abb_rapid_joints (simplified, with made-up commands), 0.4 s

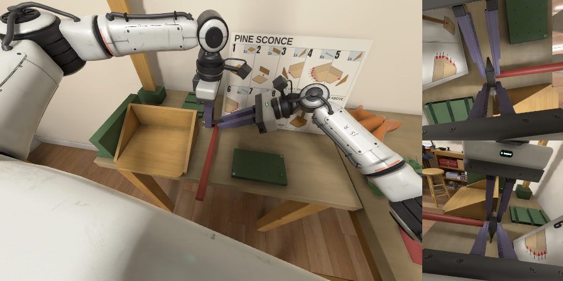R joints 60 19 -59 79 -74 65 -57, 483 106 65, -15 86 -49, 99 17 0, 21. L joints 99 35 -95 96 97 -92 -20, 476 153 63, 0 3 -100, -99 -16 -1, 21. Torso joints 292. Base. Head 20 52. Camera 141 23 414, 58 21 -79, 34 -94 0
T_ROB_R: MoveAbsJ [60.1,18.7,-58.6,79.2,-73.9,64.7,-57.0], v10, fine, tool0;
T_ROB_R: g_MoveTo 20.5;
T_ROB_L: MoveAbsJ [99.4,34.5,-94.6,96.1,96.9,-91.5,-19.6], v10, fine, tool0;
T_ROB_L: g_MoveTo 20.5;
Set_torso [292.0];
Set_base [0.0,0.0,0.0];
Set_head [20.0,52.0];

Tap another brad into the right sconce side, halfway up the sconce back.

T_ROB_R: MoveAbsJ [60.1,19.5,-58.3,78.8,-72.5,66.0,-58.0], v10, fine, tool0;
T_ROB_R: g_MoveTo 0.0;
T_ROB_L: MoveAbsJ [99.4,34.5,-94.6,96.2,96.7,-91.5,-19.4], v10, fine, tool0;
T_ROB_L: g_MoveTo 35.5;
Set_base [-0.1,0.4,0.1];
Set_head [19.9,52.0];
